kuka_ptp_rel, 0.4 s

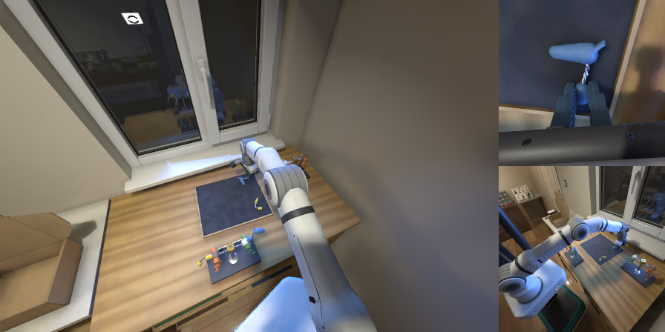R joints -68 69 50 0 61 74, 337 676 823, 1 0 -100, 11 99 0, 13. Torso joints 516. Base. Head 52 47. Camera -27 213 1547, 42 53 -73, 78 -62 0

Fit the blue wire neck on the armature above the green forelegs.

PTP_REL {A1 2.82, A2 -6.91, A3 4.50, A4 8.37, A5 2.60, A6 -3.23}
GRIP(0.0)
